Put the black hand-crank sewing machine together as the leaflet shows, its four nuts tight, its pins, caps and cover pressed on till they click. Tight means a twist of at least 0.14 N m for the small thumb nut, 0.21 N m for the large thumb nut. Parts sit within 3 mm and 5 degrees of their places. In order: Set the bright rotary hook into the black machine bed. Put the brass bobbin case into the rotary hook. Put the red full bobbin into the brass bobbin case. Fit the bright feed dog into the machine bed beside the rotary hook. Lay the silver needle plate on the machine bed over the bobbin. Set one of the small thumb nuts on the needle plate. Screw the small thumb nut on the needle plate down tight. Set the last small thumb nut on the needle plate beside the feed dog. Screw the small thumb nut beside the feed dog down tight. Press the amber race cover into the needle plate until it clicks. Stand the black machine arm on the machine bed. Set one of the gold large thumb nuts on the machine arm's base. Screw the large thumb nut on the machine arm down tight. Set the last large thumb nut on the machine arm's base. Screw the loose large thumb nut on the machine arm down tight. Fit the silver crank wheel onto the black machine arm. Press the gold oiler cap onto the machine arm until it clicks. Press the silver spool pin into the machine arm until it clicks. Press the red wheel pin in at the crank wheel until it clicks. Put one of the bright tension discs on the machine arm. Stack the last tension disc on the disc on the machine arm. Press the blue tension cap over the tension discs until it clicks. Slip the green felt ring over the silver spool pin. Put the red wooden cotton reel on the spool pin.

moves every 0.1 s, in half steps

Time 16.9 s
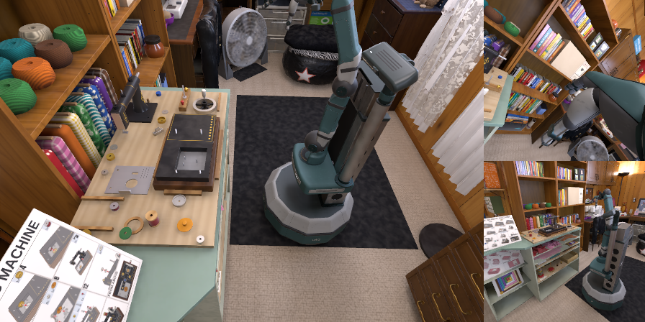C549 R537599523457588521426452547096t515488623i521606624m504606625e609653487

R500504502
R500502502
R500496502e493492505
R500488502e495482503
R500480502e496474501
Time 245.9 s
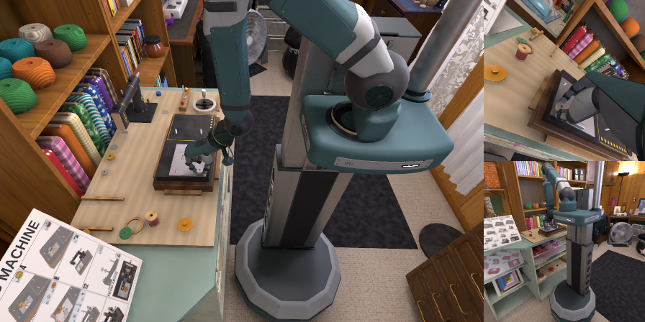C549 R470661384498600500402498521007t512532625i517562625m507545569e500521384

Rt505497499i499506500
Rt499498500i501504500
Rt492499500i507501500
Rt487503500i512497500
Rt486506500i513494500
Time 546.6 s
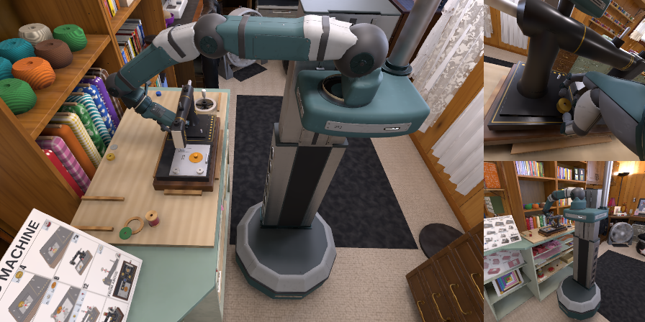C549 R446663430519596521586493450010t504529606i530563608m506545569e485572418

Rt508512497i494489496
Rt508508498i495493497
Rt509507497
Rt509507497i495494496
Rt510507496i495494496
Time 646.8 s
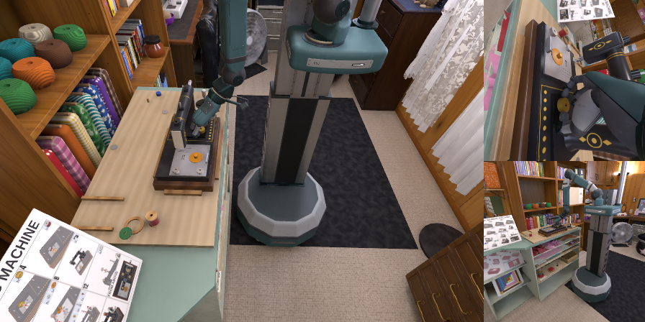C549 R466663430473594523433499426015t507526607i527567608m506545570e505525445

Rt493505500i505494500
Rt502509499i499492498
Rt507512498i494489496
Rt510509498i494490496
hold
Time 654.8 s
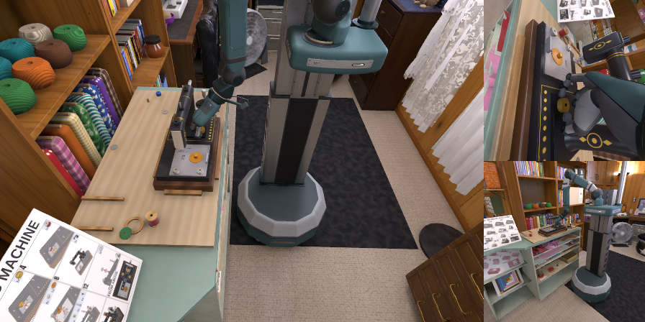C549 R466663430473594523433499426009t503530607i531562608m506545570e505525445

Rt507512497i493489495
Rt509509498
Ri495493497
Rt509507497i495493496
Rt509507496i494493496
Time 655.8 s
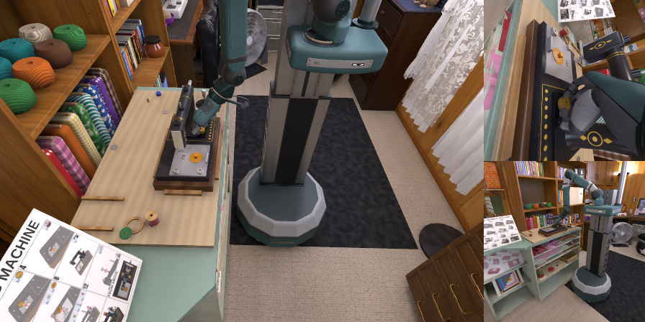C549 R467663431474594523433500426009t513531606i519566610m506545570e505525445

Rt504496500i497500498
Rt503495501i499503498
Rt502495501i500504498
R500502500t498497500i504503499
Rt492499500i509500500
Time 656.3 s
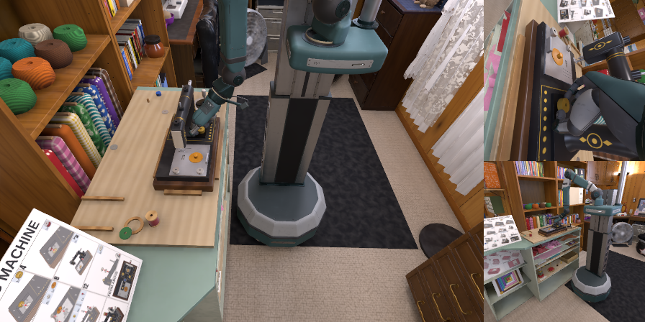C549 R466663430474594523433499426017t515525607i519569608m506545570e505525445

Rt487502500i512496500
Rt487504500i510495500
Rt493506500i505494500
Rt502509499i499491498
Rt507512498i494489497
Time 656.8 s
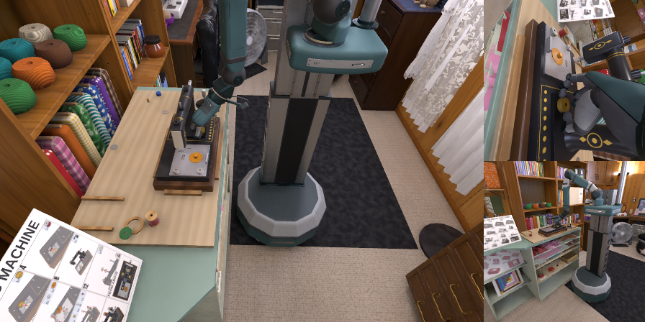C549 R466663430473594523433499426006t503532607i530561607m506545570e505525445

Rt510509498i494490496
hold
Ri495493496
Rt509507497i494493496
Rt510507496
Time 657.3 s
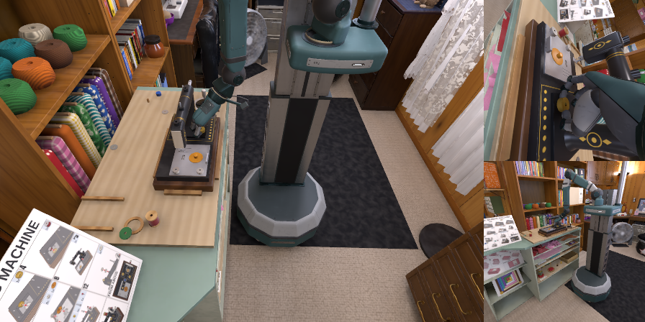C549 R467663430474594523433499426007t507532608i526562609m506545570e505525445

Rt510507496i494493496
Rt511507496i495492495
Ri495491494
Rt509508496
Rt504497500i496500498
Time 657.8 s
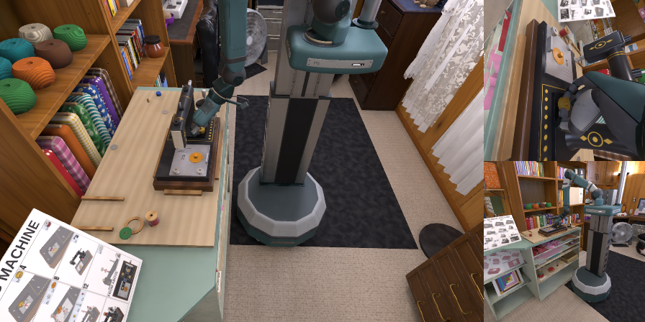C549 R467663431474594523433500426010t514531606i519565610m506545570e504526445

Rt503496500i498502498
Rt502495500i499504498
Rt500497500i502503500
Rt494499500i506501500
Rt489501500i511498500
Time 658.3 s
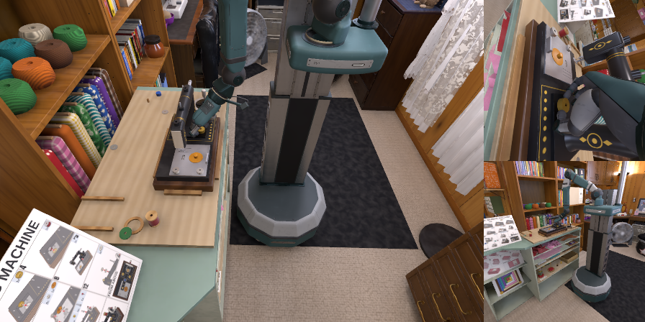C549 R466663430473594523433499426016t513526607i521569608m506545570e505525445

Rt487503500i512495500
Rt491504500i508495500
Rt498507500i501493499
Rt505511498i495490497
Rt508512497i493488496
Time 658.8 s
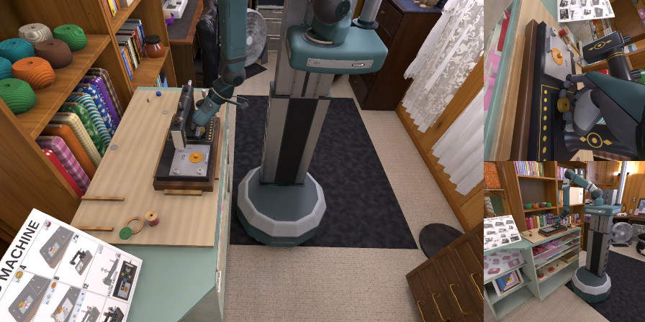C549 R466663430473594523433499426006t504532607i529560607m506545570e505525445

Rt509508498i495492497
hold
Rt509507497i495493496
Rt509507496i494493495
Rt510507496i494493495
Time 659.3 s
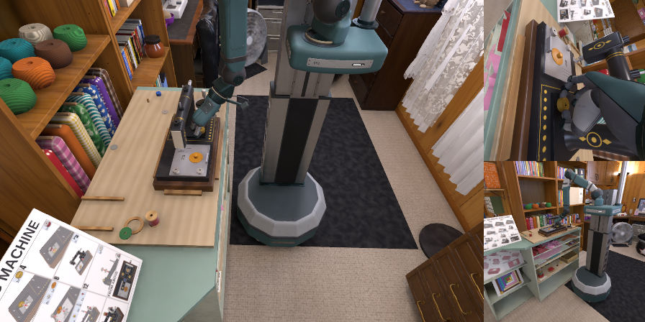C549 R467663430474594523433499426007t507532607i526563609m506545570e505525445

Rt511507496i494492495
Ri495491495
Rt510507496i496490495
hold
Rt504496500i498500498
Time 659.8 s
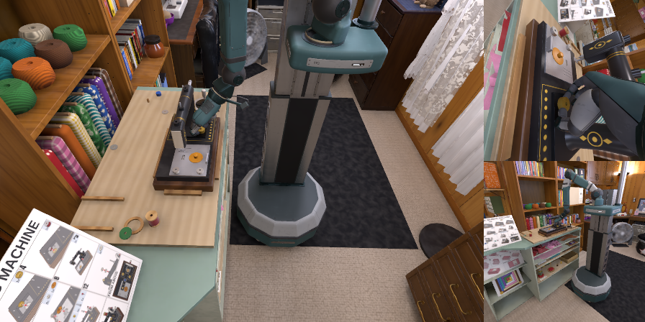C549 R467663431474594523433500426010t515530606i518566610m506545570e505525445

Rt502495500i499503498
Rt501495501i500504498
Rt496497500i504503499
Rt491500500i509500500
Rt486503500i512496500
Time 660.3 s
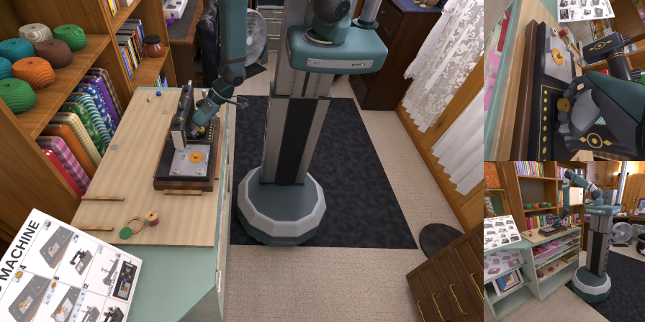C549 R466663430473594523433499426017t511525607i524569608m506545570e505525445

Rt488504500i510495500
Rt495506500i504493499
Rt503509499i498491498
Rt508512497i494488496
Rt509509498
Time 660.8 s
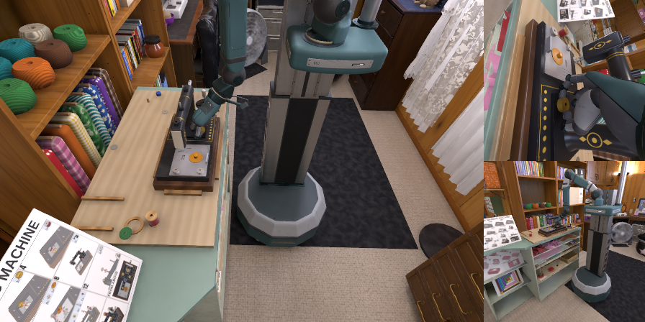C549 R466663430473594523433499426005t504532607i529560607m506545570e505525445

Ri495493497
Rt509507497i494493496
Rt509507497
Rt510507496i494493495
Rt511506496i494493495
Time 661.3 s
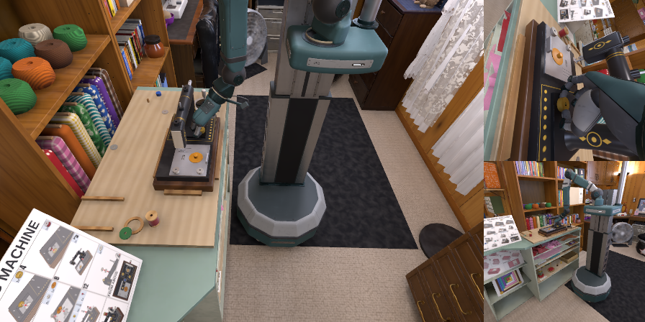C549 R467662430474594523433499426006t507532607i527562609m506545570e505525445

Rt511506496i494492495
Rt510507496i494491495
Rt509507496
Rt504496500i497499498
Rt502495501i499502498
